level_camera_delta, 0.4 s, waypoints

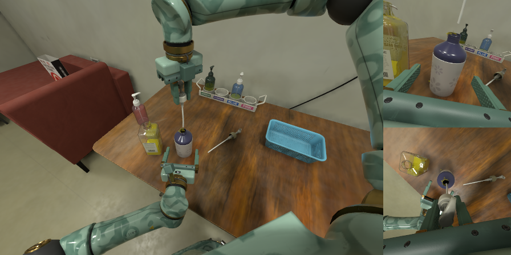R -29 254 351, 0 100 0, 82 0 58, 29. L -37 477 300, 8 13 99, 100 2 -8, 104. Base. Head -20 48. Camera 556, 0 74 67, 100 0 0

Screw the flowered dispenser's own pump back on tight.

R500500500500500500494 L504507550500501500488 B500500500 E501500
